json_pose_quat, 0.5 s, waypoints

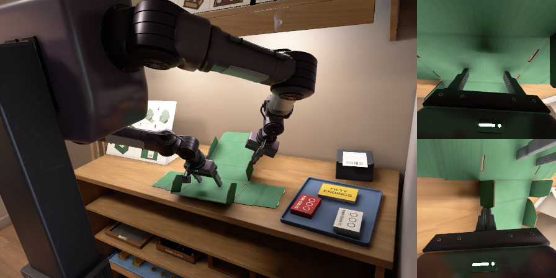R 583 -175 873, 26 49 -83, -28 86 42, 0. L 467 -34 818, 48 -1 -88, 3 100 0, 80. Base. Camera -371 -579 1368, 79 50 -35, 49 -86 -12
{"right": {"position": [0.583, -0.175, 0.873], "rotation": [0.162, -0.108, 0.951, 0.241], "gripper": 0.000}, "left": {"position": [0.467, -0.034, 0.818], "rotation": [0.247, 0.015, 0.969, -0.003], "gripper": 0.080}, "base": [0.000, 0.000, 0.000]}

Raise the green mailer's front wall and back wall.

{"right": {"position": [0.540, -0.175, 0.879], "rotation": [0.305, -0.181, 0.912, 0.204], "gripper": 0.005}, "left": {"position": [0.465, -0.031, 0.803], "rotation": [0.240, 0.016, 0.971, 0.006]}}
